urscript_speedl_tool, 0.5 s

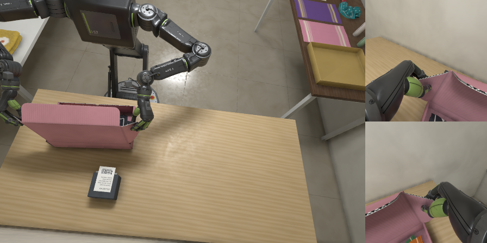R -602 834 359, 50 69 -51, -68 -5 -73, 0, tips 14 41 124, 21 54 125, 4 55 126, -12 57 122, -28 51 109. L -138 838 355, -54 69 -48, -64 3 77, 0, tips 15 -38 124, 22 -50 125, 4 -52 126, -13 -53 123, -27 -49 109. Base. Camera 1082, 9 90 42, 100 -10 0

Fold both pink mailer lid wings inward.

speedl(in_tool([-0.002, -0.024, -0.007, -0.20, 0.01, 0.19]), a=5) # right
rq_move(255) # right
set_thumb([0.000, 0.000, 0.000]) # right
set_index([0.000, 0.000, 0.000]) # right
set_middle([0.000, 0.000, 0.000]) # right
set_ring([0.000, 0.000, 0.000]) # right
set_little([0.000, 0.000, 0.000]) # right
speedl(in_tool([-0.001, 0.012, -0.001, 0.16, 0.00, -0.16]), a=5) # left
rq_move(255) # left
set_thumb([0.000, 0.000, 0.000]) # left
set_index([0.000, 0.000, 0.000]) # left
set_middle([0.000, 0.000, 0.000]) # left
set_ring([0.000, 0.000, 0.000]) # left
set_little([0.000, 0.000, 0.000]) # left
set_base([0.000, 0.000, 0.000])
